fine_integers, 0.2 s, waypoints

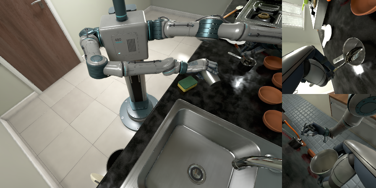R 364 418 1011, 23 71 -67, 0 68 73, 56, tips 15 9 123, 21 80 123, 4 79 123, -12 78 120, -28 76 108. L 247 655 1010, -25 -57 -78, 89 -45 4, 0, tips 14 -41 121, 23 -53 121, 5 -55 122, -8 -28 65, -17 -31 57. Camera 821 68 1534, -58 -2 -81, 9 99 -9
36422,41760,101062,1331,26883,11661,5555,1475,910,12317,2093,7996,12314,400,7934,12348,-1231,7764,12005,-2786,7570,10753,24731,65477,101013,22683,13772,-7562,0,1419,-4119,12148,2349,-5316,12071,541,-5467,12215,-792,-2840,6462,-1696,-3122,5652

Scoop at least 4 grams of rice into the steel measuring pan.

36384,41736,101108,1319,26872,11669,4080,1275,3193,11722,2023,6445,12165,414,7216,12219,-1177,7194,11926,-2779,7571,10791,24573,65454,101056,23880,12922,-8784,0,1702,-6109,11156,2207,-4702,11866,594,-4882,11989,-807,-2845,6321,-1653,-3125,5717
